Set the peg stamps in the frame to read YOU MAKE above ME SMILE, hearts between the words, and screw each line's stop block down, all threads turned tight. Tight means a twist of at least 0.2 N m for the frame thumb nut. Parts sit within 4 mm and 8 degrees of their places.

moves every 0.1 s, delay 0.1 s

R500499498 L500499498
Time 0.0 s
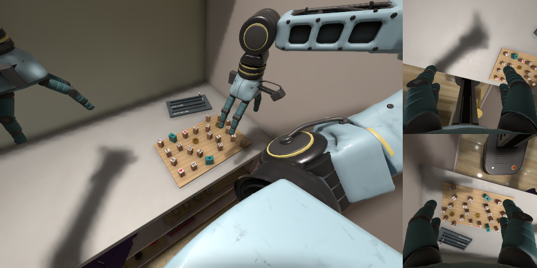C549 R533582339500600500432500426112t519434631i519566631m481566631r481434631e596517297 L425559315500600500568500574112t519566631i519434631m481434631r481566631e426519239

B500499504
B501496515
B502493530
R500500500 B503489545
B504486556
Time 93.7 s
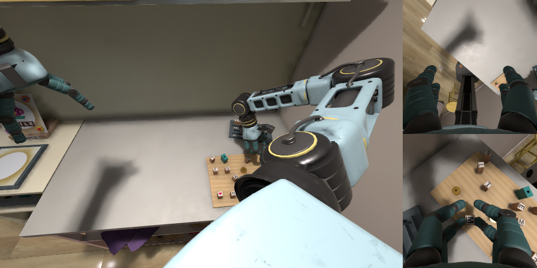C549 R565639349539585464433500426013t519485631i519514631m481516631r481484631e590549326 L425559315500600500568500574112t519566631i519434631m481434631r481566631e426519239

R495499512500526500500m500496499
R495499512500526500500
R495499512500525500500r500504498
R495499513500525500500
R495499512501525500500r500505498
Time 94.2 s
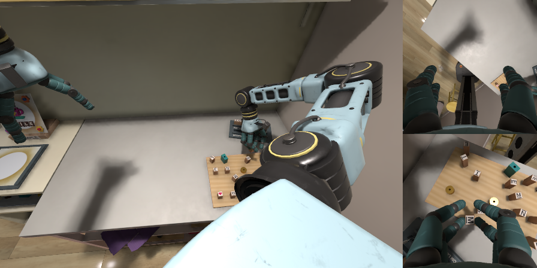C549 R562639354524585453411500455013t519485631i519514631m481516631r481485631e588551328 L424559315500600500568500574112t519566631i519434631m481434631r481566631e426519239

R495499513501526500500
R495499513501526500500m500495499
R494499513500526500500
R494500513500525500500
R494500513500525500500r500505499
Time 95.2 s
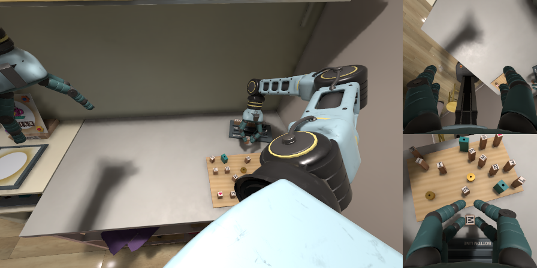C549 R557639365487585449403500525013t519485631i519514631m481515631r481485631e585554330 L424559315500600500568500574112t519566631i519434631m481434631r481566631e426518239

R495499514500526500500
R495499514500525500500
R495499514501525500500
R495499514501525500500r500506498
R495499514501526500500
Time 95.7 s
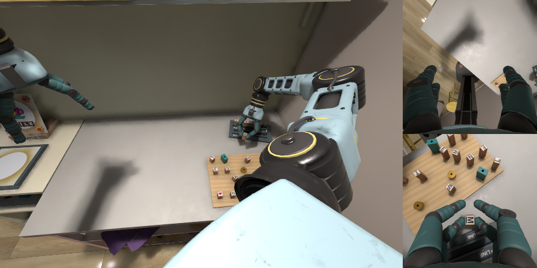C549 R554639372470585457418500557013t519485631i519514631m481515631r481485631e585554330 L424559315500600500568500574112t519566631i519434631m481434631r481566631e426518239

R495499514500526500500
R495499514500526500500
R495499514500526500500
R496499514501525500500
R496499514501525500500
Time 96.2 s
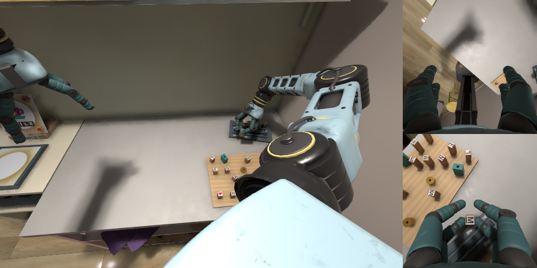C549 R552639379457585470444501583013t519485631i519514631m481515631r481485631e586553329 L424559315500600500568500574112t519566631i519434631m481434631r481566631e426519239

R496498515501526500500m500494498
R496498515500526500500
R495499515500526500500r500507497
R496499514501526500500
R496499515501526500500e506498495
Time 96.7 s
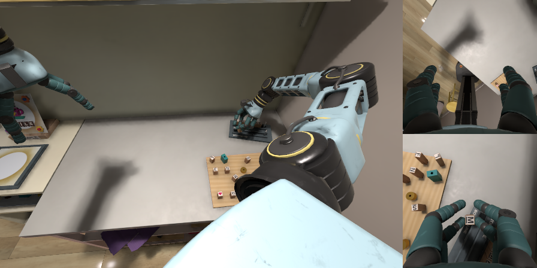C549 R550639386449585487477501597013t519485631i519514631m481515631r481485631e588551328 L424559315500600500568500574112t519566631i519434631m481434631r481566631e426519239

R496499514501525501500
R496499514501525501500
R497499512500522500500m500493498
R498500509500518500500
R499500504500512500500
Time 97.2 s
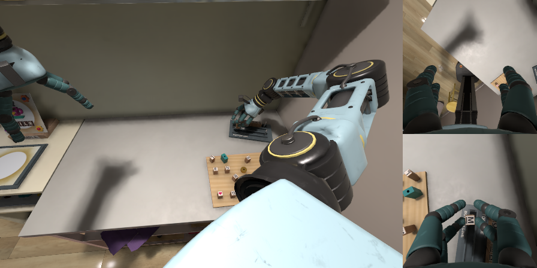C549 R548639392448585505511500599013t519485631i519514631m481515631r481485631e589549326 L424558315500600500568500574112t519566631i519434631m481434631r481566631e426518239

R500500501
hold
Rr500507498
hold
hold
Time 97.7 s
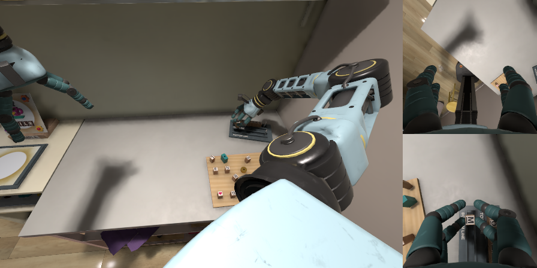C549 R548639393448585509518501598013t519485631i519514631m481515631r481485631e590549325 L424558315500600500568500574112t519566631i519434631m481434631r481566631e426518239

R499508499
R498517499501501500500
R497523499
R497523499r500507498
R499519499
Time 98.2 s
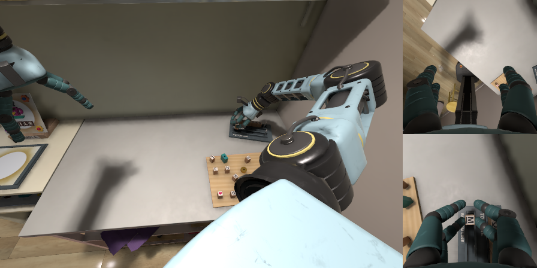C549 R548644393448585510519500598013t519485631i519514631m481515631r481485631e588552327 L424558315500600500568500574112t519566631i519434631m481434631r481566631e426518239

R499514499t500494500i500506500m500499498r500501499
R500509499i500507500m500500498r500499498
R500505498t500495500m500501498r500498498
Rm500502499r500498499
Ri500501500m500502500r500498500
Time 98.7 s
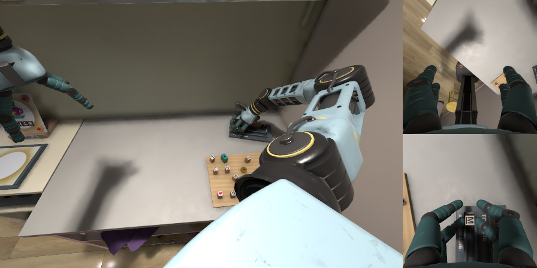C549 R547650393448585510519500598025t519479631i519521631m481516630r481483630e586554329 L424558315500600500568500574112t519566631i519434631m481434631r481566631e426518239

Rm500504501r500497501
R500499499r500497501
Rm500503501
Rr500498501
R500496499500499500500
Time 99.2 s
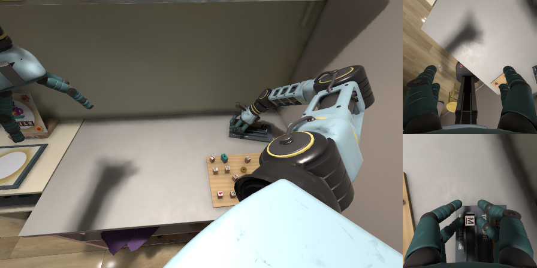C549 R547650394448585510519500598026t519479631i519521631m481521631r481480631e586554329 L424558315500600500568500574112t519566631i519434631m481434631r481566631e426518239

R500490498500498500500
R500484497500493500500
R499481494500487499500
R499483487500480499500
R499488479500476499500
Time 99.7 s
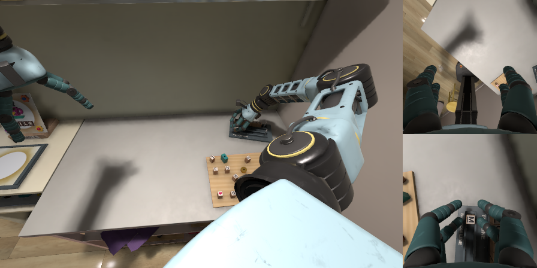C549 R547645392448585504507500600026t519479631i519521631m481521631r481479631e587553328 L424558315500600500568500574112t519566631i519434631m481434631r481566631e426518239

R499494471499474500500
R499497465499474500500
R499499462500474499500
R499499461500474499500
R499499461500473499500
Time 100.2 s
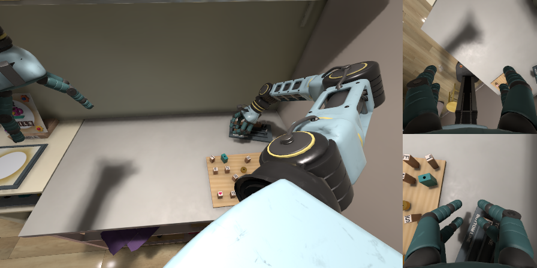C549 R547644379451586486471500596026t519479631i519521631m481521631r481479631e589550326 L424558315500600500568500574112t519566631i519434631m481434631r481566631e426518239

R499499461500473500500
R499499462500473500500
R499499462500474499500
R499499462500474499500
R500499461500473499500
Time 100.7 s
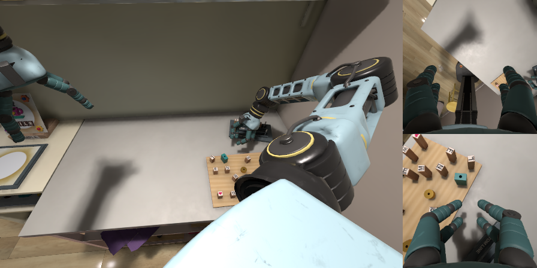C549 R547644363460587470439499579026t519479631i519521631m481521631r481479631e591547324 L424558315500600500568500574112t519566631i519434631m481434631r481566631e426518239

R500499461500473499500
R500499461500473500500
R500499462500474500500e504499496
R500499462500474500500
R500499463500474499500
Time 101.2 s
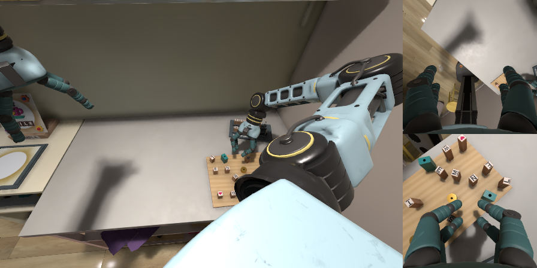C549 R547644348474587458414499551026t519479631i519521631m481521631r481479631e592545322 L425558315500600500568500574112t519566631i519434631m481434631r481566631e426518239

R500499462500473499500
R500499462500474499500
R501499463500474500500
R501499463500474500500
R501499463500473500500
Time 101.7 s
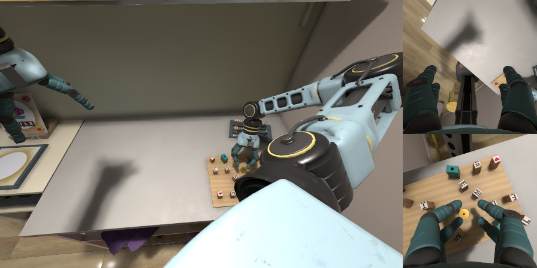C549 R548644333492588452401500516026t519479631i519521631m481521631r481479631e593544321 L424559315500600500568500574112t519566631i519434631m481434631r481566631e426519239

R500499463501473500500
R500499463501474500500
R501500464500474500500
R501500467500475500500
R501502473500478500500
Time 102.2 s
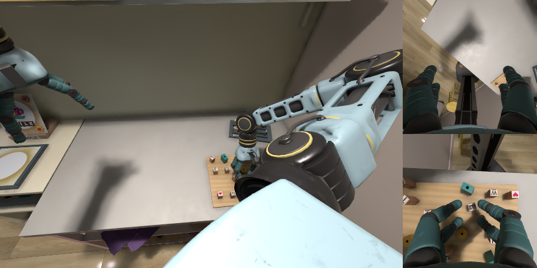C549 R548644319510588454402500479026t519479631i519521631m481521631r481479631e593543321 L424559315500600500568500574112t519566631i519434631m481434631r481566631e426519239

R500504482500485500500
R500505490500491500500
hold
hold
hold
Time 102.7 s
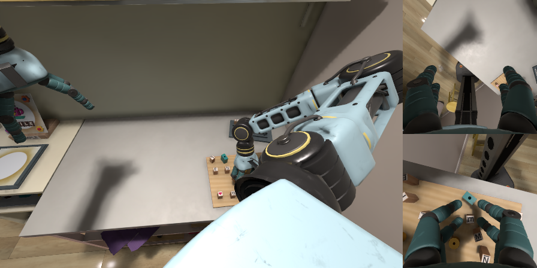C549 R549646315516588455406500466026t519479631i519521631m481521631r481479631e592544323 L425559315500600500568500574112t519566631i519434631m481434631r481566631e426519239

hold
R500504498
R500509499
R500513499
R499514499t500505500i500495500m500496500r500506500
R500512499
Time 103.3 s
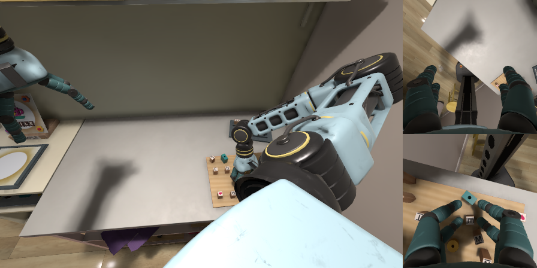C549 R548650315516588455406500466024t519480631i519520631m481520631r481480631e591546324 L425559315500600500568500574112t519566631i519434631m481434631r481566631e426519239

R500508498t500505500i500495500m500496500
R500504499t500501500i500498500m500499500r500503499
R500502499t500505498i500493498m500493498r500508497
R500500499t500507497i500489496m500489496r500512495
R500498499t500508497i500488495m500487495r500513495
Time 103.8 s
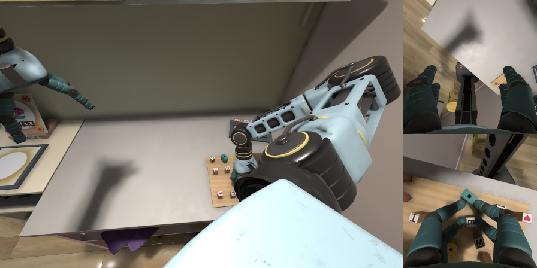C549 R548652315516588455406500466007t519488629i519511629m481516630r481486630e590548325 L425559315500600500568500574112t519566631i519434631m481434631r481566631e426519239

R500492500500501500500i500492497m500488496
R500485502500504500500t500495503i500508503m500499501r500499501
R500474508501510500500i500509504
R501466515500517500500r500499501
R501469523500522500500m500497500e514483481
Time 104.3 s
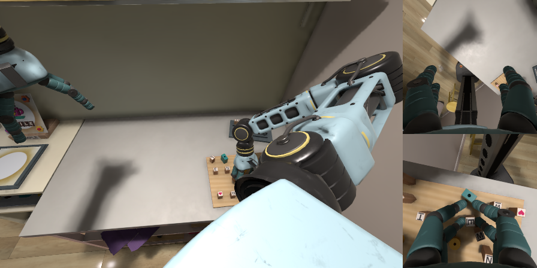C549 R548645317512588455403500474011t519486631i519513631m481517632r481484631e593543322 L425559315500600500568500574112t519566631i519434631m481434631r481566631e426519239

R501477528500525501500t500499500
R501487531500526501500
R502494532500526500500m500497499
R502498532500526500500r500502499
R502499532500526500500
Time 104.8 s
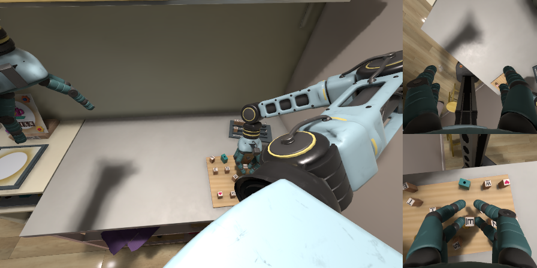C549 R548640330495588453400500510013t519485631i519514631m481515632r481483632e595541318 L424559315500600500568500574112t519566631i519434631m481434631r481566631e426519239

R502499532501526500500r500503499
R501499532501526500500
R501499533501526500500m500497499
R502500533500527500500
R502499533500527500500r500504499
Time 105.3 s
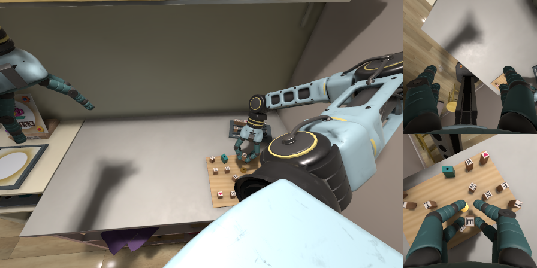C549 R549640344479588458411500545013t519485631i519514631m481515632r481484632e595542319 L424559315500600500568500574112t519566631i519434631m481434631r481566631e426519239

R502499533501526500500
R502499533501526500500
R502499533501526500500m500497498r500504498
R502499533501526500500
R502499533501526500500r500504498
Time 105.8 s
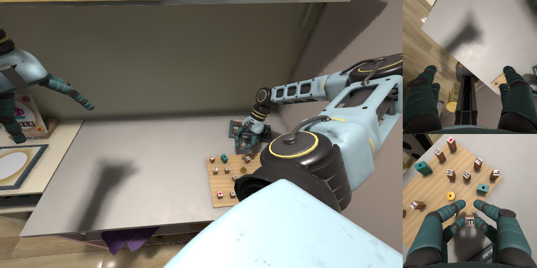C549 R549640358465588468433500574013t519485631i519514631m481516631r481484631e594544320 L424559315500600500568500574112t519566631i519434631m481434631r481566631e426519239

R503499533501526500500r500504499
R503499533500527500500m500496499
R503500534500527500500r500504499
R503500534501527500500r500505499
R503499534501526500500
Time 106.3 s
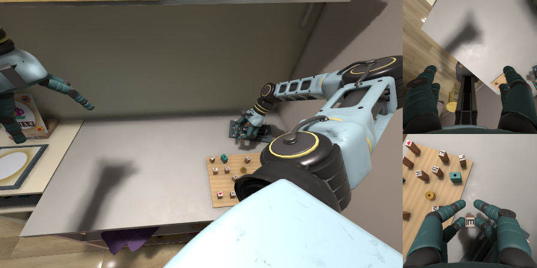C549 R550640372456588483465501594013t519485631i519514631m481516631r481485631e593546322 L424559315500600500568500574112t519566631i519434631m481434631r481566631e426519239

R503499533501526500500
R503499533501526500500m500495499
R504499533501526500500
R503499532501526500500
R503499529501525500500
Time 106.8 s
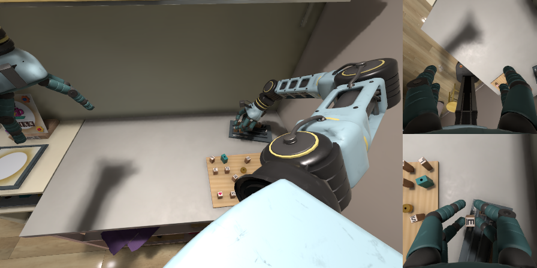C549 R551640387453588500500501600013t519485631i519514631m481516631r481485631e591548324 L424559315500600500568500574112t519566631i519434631m481434631r481566631e426519239

R503500521501519500500
R501500512500512500500m500494498
Rr500505498
hold
hold
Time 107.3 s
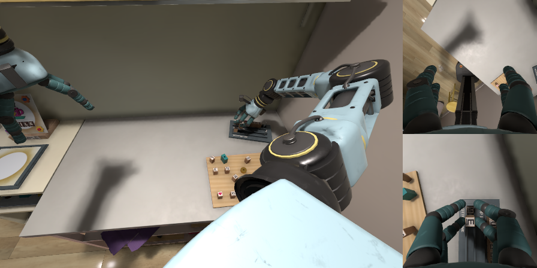C549 R552640393453588508518501598013t519485631i519514631m481515631r481485631e590549325 L424559315500600500568500574112t519566631i519434631m481434631r481566631e426519239

hold
R499508498501501500500
R498518499
R497523499
R497523499m500494498
R498519499
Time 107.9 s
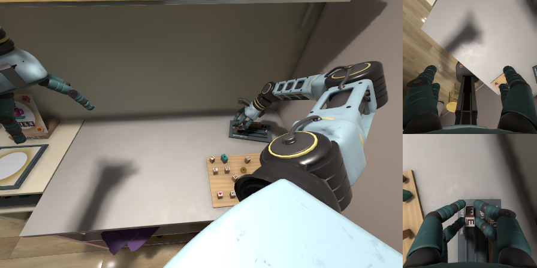C549 R551645393453588509519500598013t519485631i519514631m481515631r481485631e588552327 L424559315500600500568500574112t519566631i519434631m481434631r481566631e426519239

R499515498t500494500i500506500m500500499r500500499
R501509498i500507500m500501499r500498499
R500505498t500495500m500502499r500497499
Rm500502499r500497499
Rm500504500r500497500
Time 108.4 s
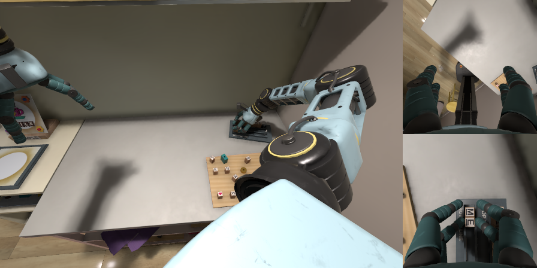C549 R551651393453588509519500598025t519479631i519520631m481517630r481482630e587554329 L424559315500600500568500574112t519566631i519434631m481434631r481566631e426519239

Rr500497501
Rm500503501
hold
hold
R500493498500499500500
R500486498500496500500
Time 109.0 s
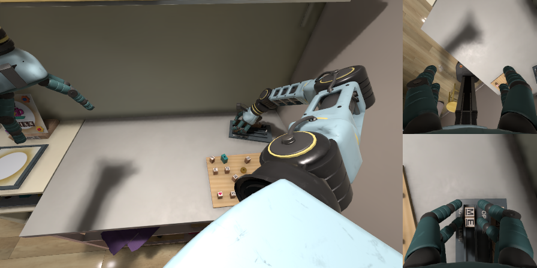C549 R551651393454588509519500598026t519479631i519521631m481521631r481479631e587554328 L424559315500600500568500574112t519566631i519434631m481434631r481566631e426519239

R499481494500490500500
R497480490500484501500
R495486483500479501500
R494492479500476501500
R493496476500475501500
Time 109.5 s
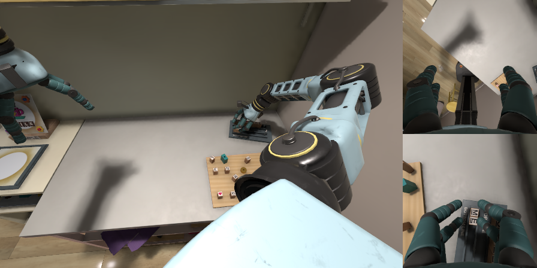C549 R549645389452588499497500600026t519479631i519521631m481521631r481479631e588552327 L424559315500600500568500574112t519566631i519434631m481434631r481566631e426519239

R492498475500474502500
R492498474499474502500
R492499474499474501500
R493499474499474501500
R493499475499474501500
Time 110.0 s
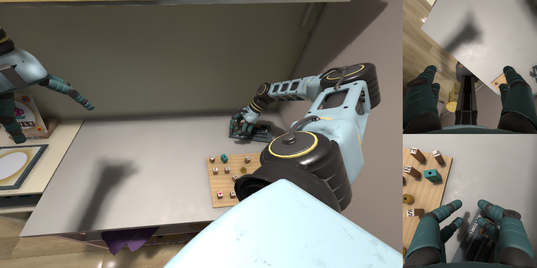C549 R546644379454587481462500593026t519479631i519521631m481521631r481479631e588552328 L424559315500600500568500574112t519566631i519434631m481434631r481566631e426519239

R493499475499475501500
R493499475499475501500
R493499475499475501500
R493499474499474501500
R493499475499474501500
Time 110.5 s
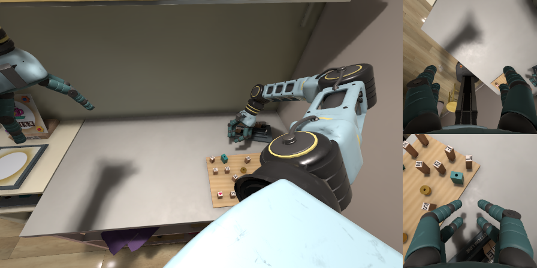C549 R544644369463586466432500573026t519479631i519521631m481521631r481479631e587553328 L424559315500600500568500574112t519566631i519434631m481434631r481566631e426519239

R493499475499474501500
R493499475498475501500
R493499475498475501500
R494498476498475501500
R494498476499474501500
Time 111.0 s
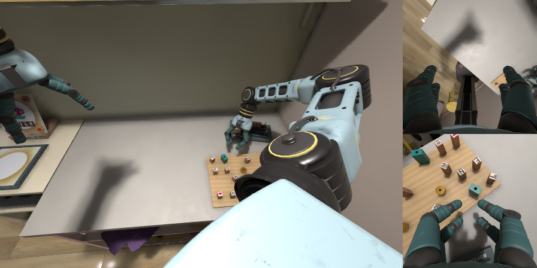C549 R541644359476585453411500545026t519479631i519521631m481521631r481479631e586554329 L424559315500600500568500574112t519566631i519434631m481434631r481566631e426519239

R494499476499474500500
R493499476499474500500
R493499476498475500500
R493499477498475500500
R494499476498475500500
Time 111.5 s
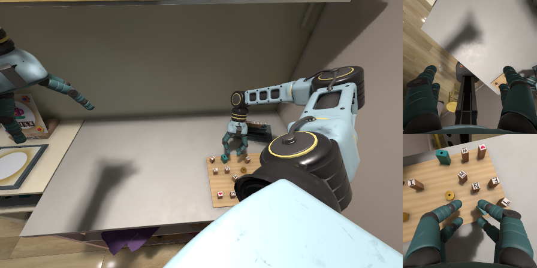C549 R539644349494584446401500510026t519479631i519521631m481521631r481479631e584555331 L425559315500600500568500574112t519566631i519434631m481434631r481566631e426519239

R494499476499474500500
R494499477499474500500
R493499477499475500500
R493499477499475500500
R493499477498475500500
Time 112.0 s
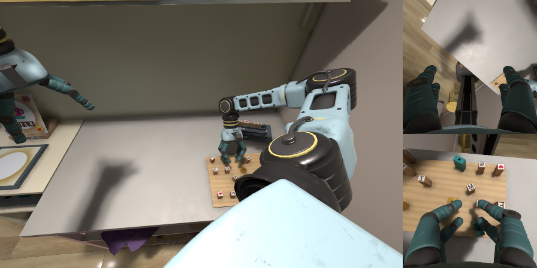C549 R537644340514583446403500475026t519479631i519521631m481521631r481479631e582557332 L425559315500600500568500574112t519566631i519434631m481434631r481566631e426519239

R493499477498475499500
R493499477498475499500
R493499477499474499500
R493499477499474499500
R493499478499475499500
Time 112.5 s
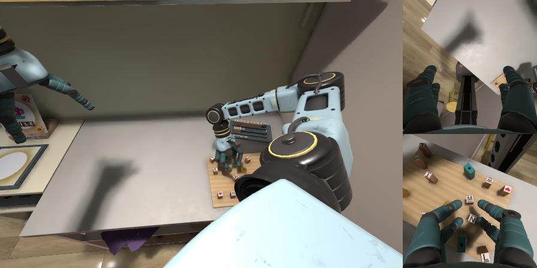C549 R535644332533582453419500442026t519479631i519521631m481521631r481479631e579560334 L425559315500600500568500574112t519566631i519434631m481434631r481566631e426519239

R493499478499475499500
R492499478499475499500e485508508
R492500477499475499500
R492499478499474499500
R492499478499474499500
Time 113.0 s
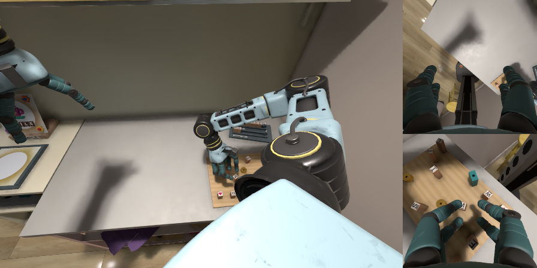C549 R532644323549581467444500417026t519479631i519521631m481521631r481479631e573564337 L425559315500600500568500574112t519566631i519434631m481434631r481566631e426519239

R492499478499474499500
R492499478500475499500
R492499478500475499500
R492499477500475499500
R492499477500475499500
